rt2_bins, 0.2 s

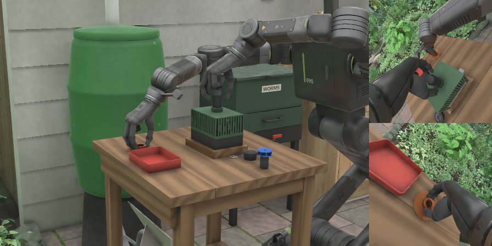R 751 -111 19, 0 0 -100, 99 10 0, 31, tips 15 23 124, 23 68 126, 6 69 126, -10 42 56, -22 42 51. L 531 -3 178, 0 0 -100, -91 42 0, 43, tips 15 -18 124, 24 -76 125, 6 -76 125, -10 -40 66, -22 -39 59. Base. Camera 1424 1340 519, -48 -84 -26, -87 50 1

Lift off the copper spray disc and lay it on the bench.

0 128 128 128 128 128 127 165 128 126 128 128 130 128 128 130 128 128 128 128 128 128 128 128 128 128 128 128 128 160 128 127 128 128 129 128 128 131 128 128 128 128 128 128 128 128 128 128
